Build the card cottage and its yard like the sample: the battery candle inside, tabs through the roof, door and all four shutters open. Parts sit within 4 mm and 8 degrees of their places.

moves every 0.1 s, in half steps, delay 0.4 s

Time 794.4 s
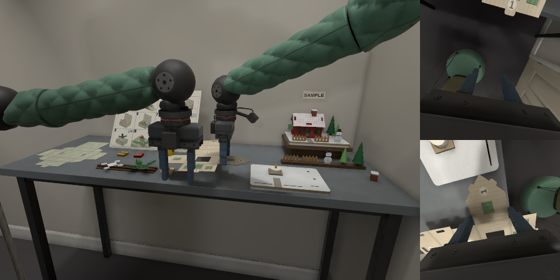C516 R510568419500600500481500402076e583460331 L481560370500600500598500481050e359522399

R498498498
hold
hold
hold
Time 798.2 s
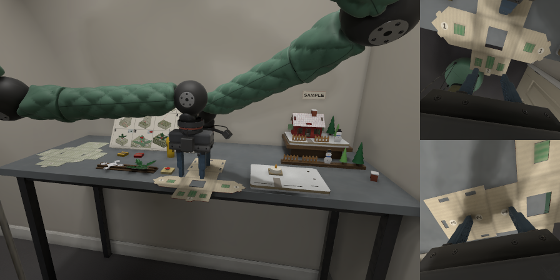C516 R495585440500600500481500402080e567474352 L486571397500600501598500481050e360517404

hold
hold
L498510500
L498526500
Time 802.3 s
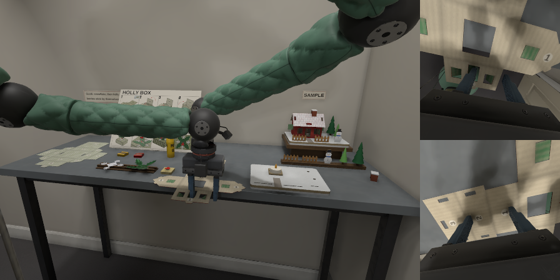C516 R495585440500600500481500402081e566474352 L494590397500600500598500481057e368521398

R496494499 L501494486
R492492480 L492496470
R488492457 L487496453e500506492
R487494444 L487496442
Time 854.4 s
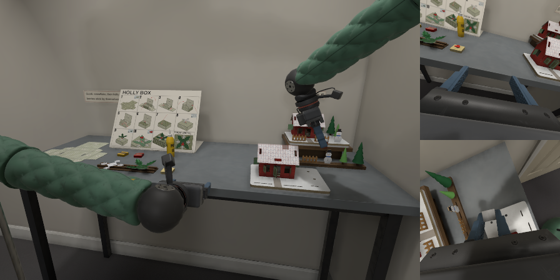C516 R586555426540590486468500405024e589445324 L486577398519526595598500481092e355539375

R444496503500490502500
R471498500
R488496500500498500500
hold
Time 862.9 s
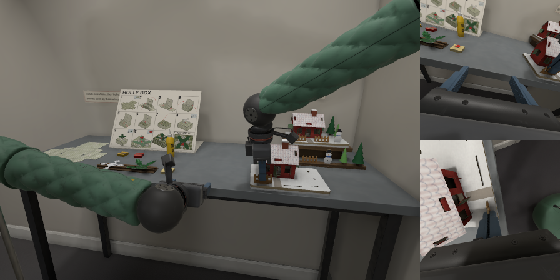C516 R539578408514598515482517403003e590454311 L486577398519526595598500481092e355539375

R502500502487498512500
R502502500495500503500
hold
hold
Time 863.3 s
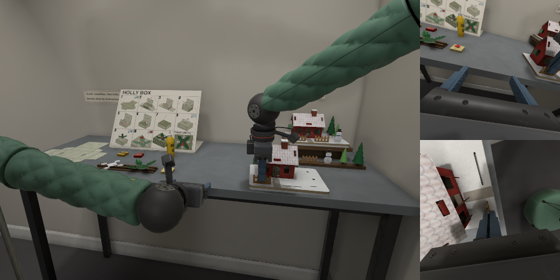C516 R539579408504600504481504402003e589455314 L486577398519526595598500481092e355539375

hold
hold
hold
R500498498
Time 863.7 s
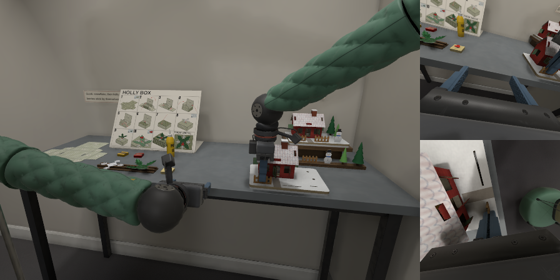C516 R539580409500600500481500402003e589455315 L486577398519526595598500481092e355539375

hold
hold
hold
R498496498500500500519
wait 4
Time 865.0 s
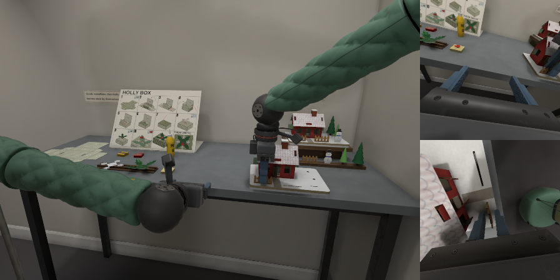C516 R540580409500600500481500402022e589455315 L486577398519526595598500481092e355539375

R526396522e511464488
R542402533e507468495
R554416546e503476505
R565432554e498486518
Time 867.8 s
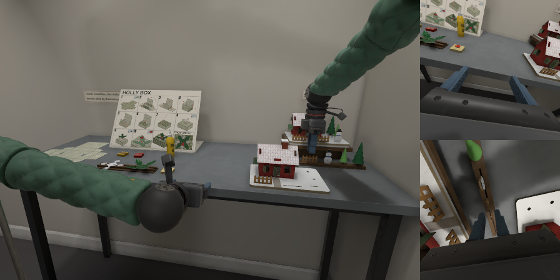C516 R596573454500600500481500402022e579458342 L486577398519526595598500481092e355539375

hold
hold
hold
R498496498500500500478
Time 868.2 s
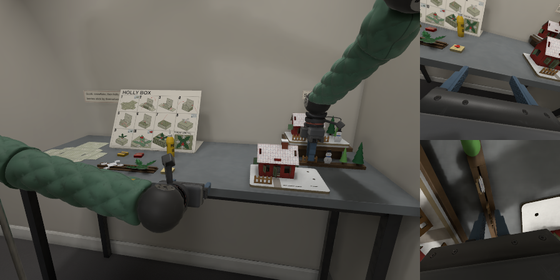C516 R596581455500600500481500402022e576462345 L486577398519526595598500481092e355539375

hold
hold
hold
hold
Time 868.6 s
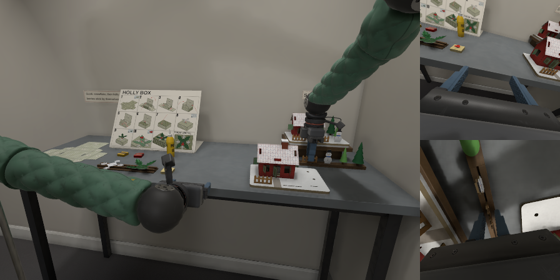C516 R596580455500600500481500402022e576462345 L486577398519526595598500481092e355539375

hold
R496486497
R496468497
R495442495500500498500
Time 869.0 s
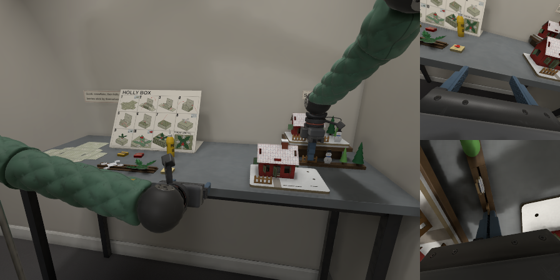C516 R596580455500600500481500402003e576462345 L486577398519526595598500481092e355539375

R490418488502500498500
R484402478502500498500
R477398465503500496500e531452457
R467408452505500497500e533452449
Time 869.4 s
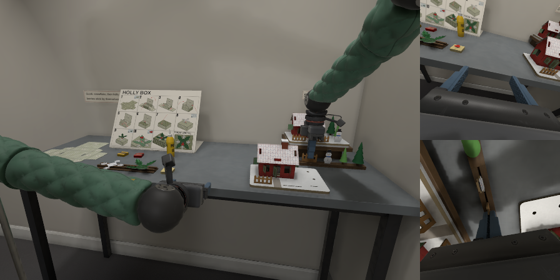C516 R596577454500600500481500402003e577461344 L486577398519526595598500481092e355539375

R459420439505500497500
R451438429505500497500
R446452424505500495500
R441472417505500495500
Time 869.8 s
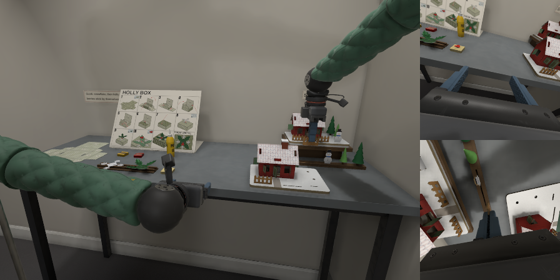C516 R592558449503600503481503402003e584451333 L486577398519526595598500481092e355539375

R440488412505502495500
R440506412505502495500e512488443
R442522415505500495500e507494455
R444542421505500495500e503506464
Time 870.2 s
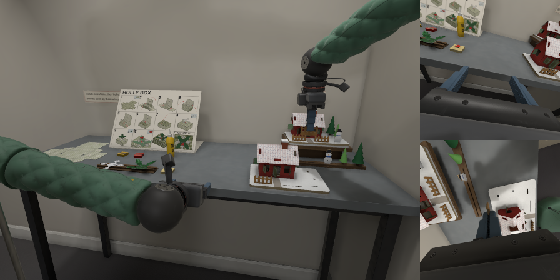C516 R582546434506600507481508402003e591442316 L486577398519526595598500481092e355539375

R451560429505500495500e500514478
R459576443505500497500e497524493
R470586457505500497500e494532511
R479582471e492534521
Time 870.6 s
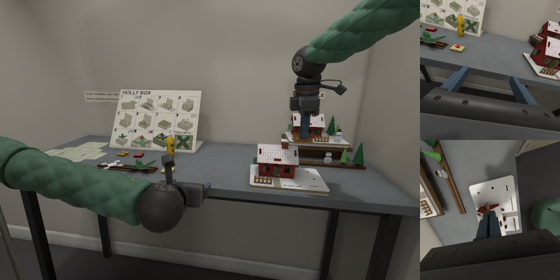C516 R569550415511599512481513403003e595439299 L486577398519526595598500481092e355539375

R489562483502500498500e494526521
R492536490
R495512495
hold
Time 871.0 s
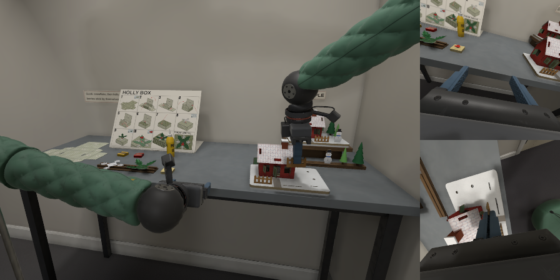C516 R563568405513598514481517403003e594444299 L486577398519526595598500481092e355539375

hold
hold
hold
hold
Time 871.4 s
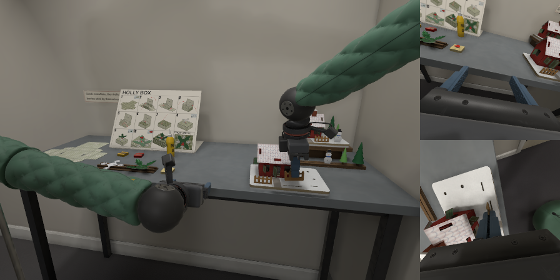C516 R562573404513598515481517403003e594446300 L486577398519526595598500481092e355539375

R498498502
hold
hold
hold
R497508495
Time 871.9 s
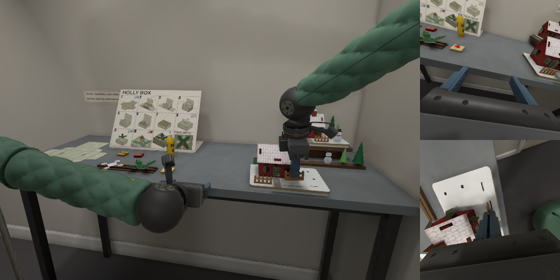C516 R562573404513598515481517403003e593446300 L486577398519526595598500481092e355539375

R497518495
R496520497
R496512497
R497506495
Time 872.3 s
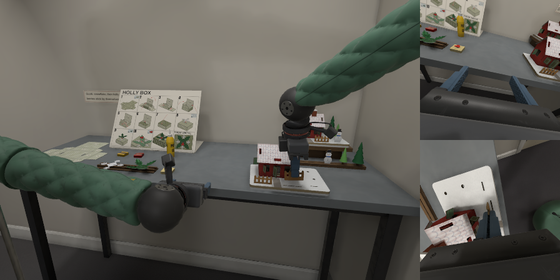C516 R562574404513598515481517403003e593446300 L486577398519526595598500481092e355539375

R495500493
R491500494
R486500497498500500500
R490500500491500506500
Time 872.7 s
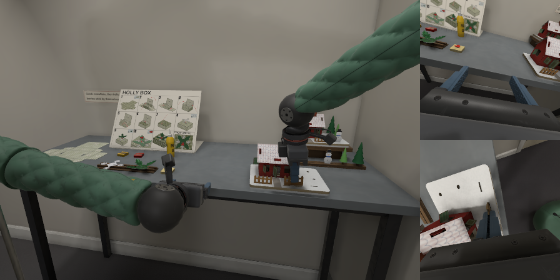C516 R562577404513598515481517403003e593448302 L486577398519526595598500481092e355539375

R496500501483498515500
R501500504480498518500
R502500502480500516500
R502504502488500510500
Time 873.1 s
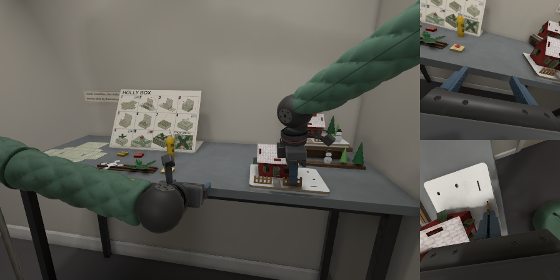C516 R561578403512598513481515403003e593448302 L486577398519526595598500481092e355539375

R502504500
R500502500
hold
hold
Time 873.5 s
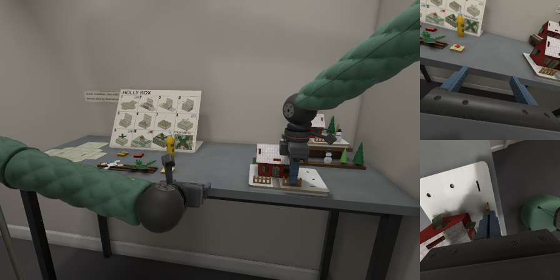C516 R561579404501600500481500402003e592449307 L486577398519526595598500481092e355539375

hold
hold
hold
R498498498502500500519
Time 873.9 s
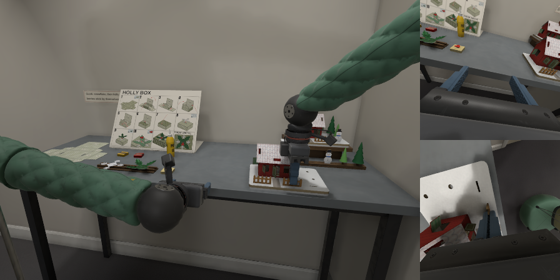C516 R561580404500600499481500402003e592450307 L486577398519526595598500481092e355539375

hold
hold
hold
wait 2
R498482500
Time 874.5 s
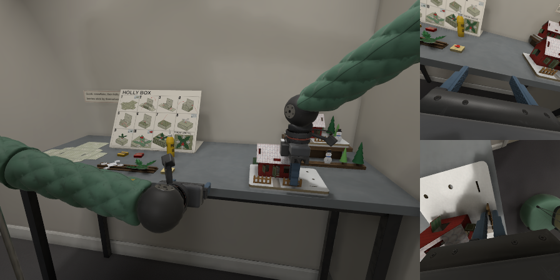C516 R562580404500600500481500402021e592450307 L486577398519526595598500481092e355539375

R500458500
R505430507e505476495
R513406515e507464493
R529398528e507466497
R543406541e503480505
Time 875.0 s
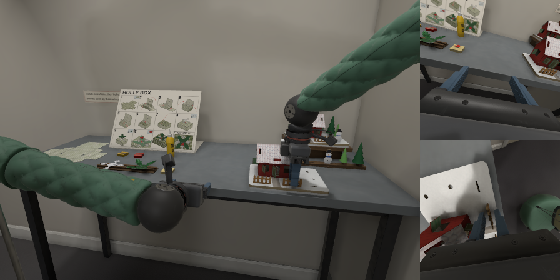C516 R562579404500600500481500402022e592449306 L486577398519526595598500481092e355539375

R556422554
R565438562
R572452570
R575464572
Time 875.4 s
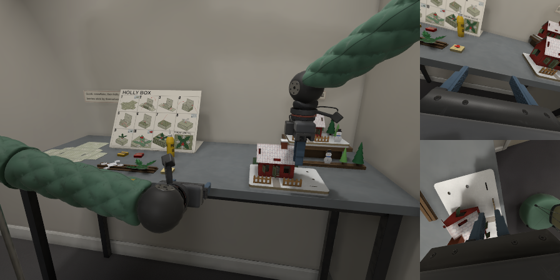C516 R565562408500600500481501402022e594442303 L486577398519526595598500481092e355539375

R577478573
R579490573e480516578
R577504573e475522591
R575518572500498498500e468532598
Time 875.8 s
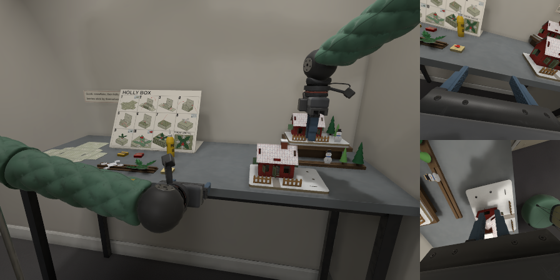C516 R581548423500600500481500402022e593440309 L486577398519526595598500481092e355539375

R572538568
R561556559
R546566544
R527560526
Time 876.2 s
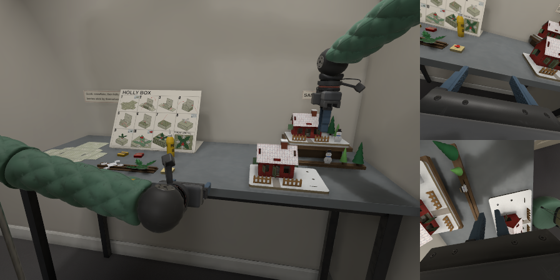C516 R599548439500600500481500402022e589444324 L486577398519526595598500481092e355539375

R513540507
R502516498
hold
hold
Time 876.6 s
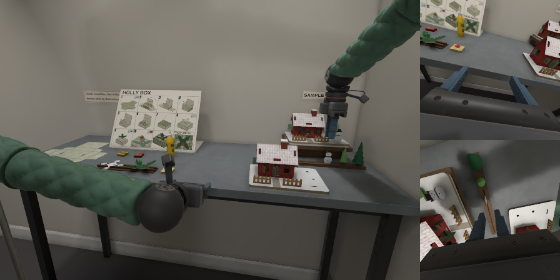C516 R610558450499600499481499402022e583451336 L486577398519526595598500481092e355539375

hold
R498514500
R498532500
R498548500e467538542
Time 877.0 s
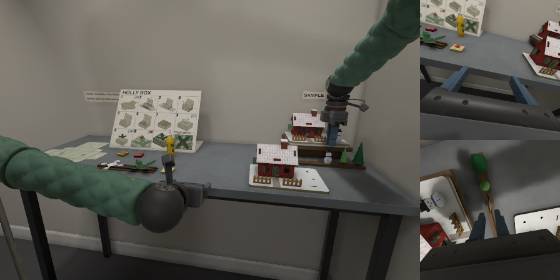C516 R612564451500600500481500402022e581454339 L486577398519526595598500481092e355539375

R498554500e463542543
R496546497e465542540
R497532495
R498512498
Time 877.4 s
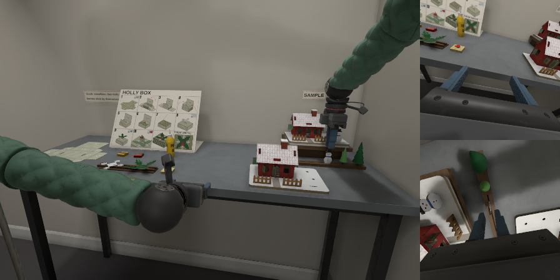C516 R612569452500600500482500402022e579458342 L486577398519526595598500481092e355539375

hold
hold
R496496497500500500478
hold
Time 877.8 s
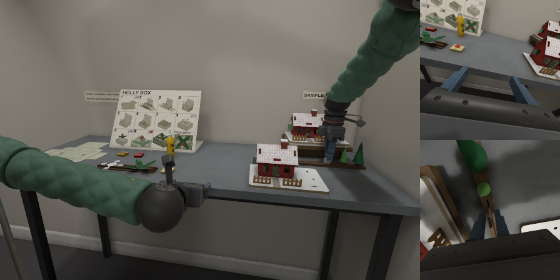C516 R612579452500600500481500402022e576462345 L486577398519526595598500481092e355539375

hold
R498494498
R498490498
R497476495
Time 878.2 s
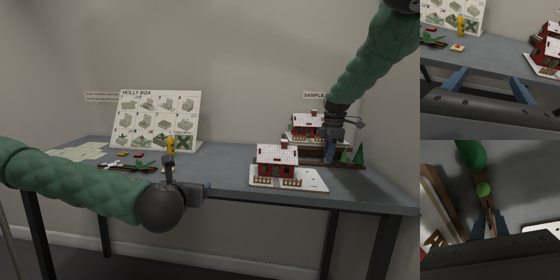C516 R612579452500600500482500402016e576462345 L486577398519526595598500481092e355539375

R492460490502500498500
R474456466503500495500
R455462438506502491500
R443474421506502489500e539466426
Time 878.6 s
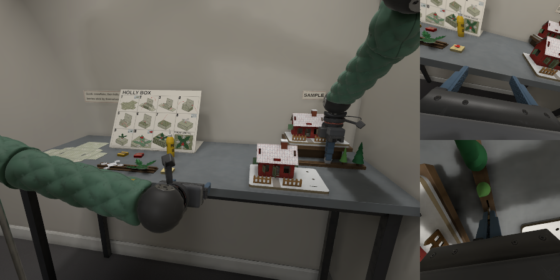C516 R612578452500600500481500402003e576461344 L486577398519526595598500481092e355539375

R437482416506500491500e532468431
R434490413506500491500
R434494411506502491500
R436496414506502491500
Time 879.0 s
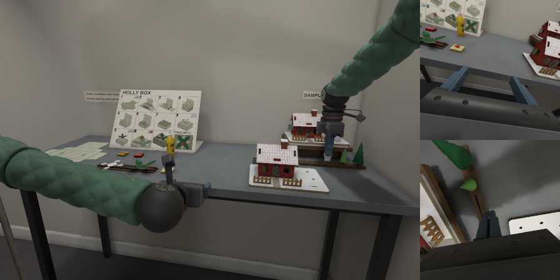C516 R606572443505600503481504402003e583455333 L486577398519526595598500481092e355539375

R434498411506500491500
R436502414506500491500
R439504416504502491500e508488461
R452506435504502491500e504496472
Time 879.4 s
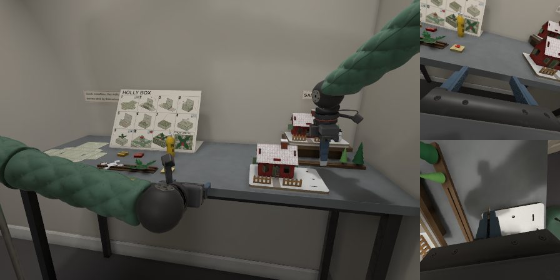C516 R593570425513599508481510402003e591448315 L486577398519526595598500481092e355539375

R464506454504500493500e501502486
R480506476
hold
hold
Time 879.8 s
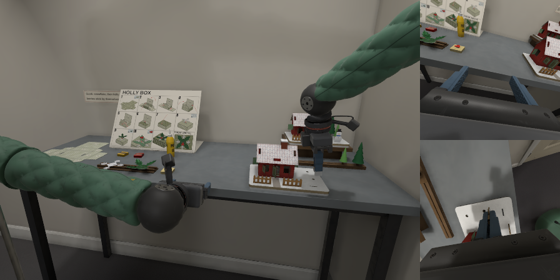C516 R579571406521597512481516403003e594444300 L486577398519526595598500481092e355539375

hold
hold
hold
hold
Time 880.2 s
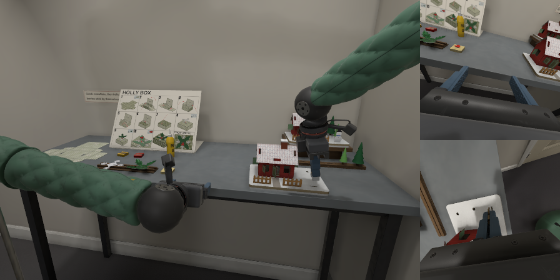C516 R577572403522597513481517403003e594444298 L486577398519526595598500481092e355539375

R498496498
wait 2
R495508497
R490518498
R492518498
R496512499502502498500
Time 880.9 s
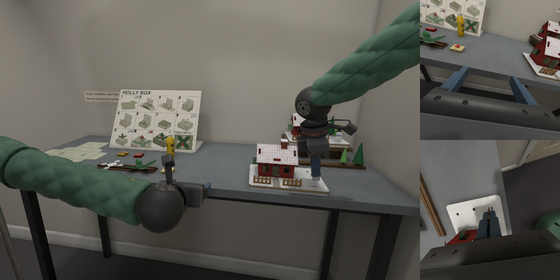C516 R577572403522597513481517403003e594444298 L486577398519526595598500481092e355539375

R497504495
R495500493500500500500
R491498494
R488498498498500502500
